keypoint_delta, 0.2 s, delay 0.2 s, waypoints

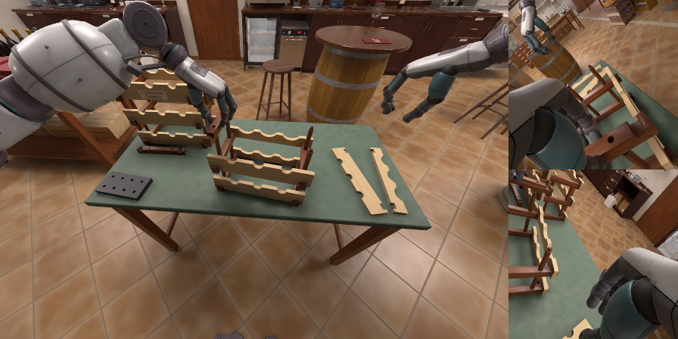R 399 258 425, 0 100 0, -58 0 82, 31, tips 21 32 153, 29 83 154, 5 84 155. L -115 312 466, 8 99 7, -98 6 19, 19, tips 22 -36 153, 30 -75 155, 6 -77 153. Base. Head 5 50. Camera 593, 0 77 64, 100 0 0

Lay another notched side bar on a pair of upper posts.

R500501500503500496498500503t500500500i500500500m500500500 L500514501514499496486501500t503479494i499514494m500505498 B500500500 E496497
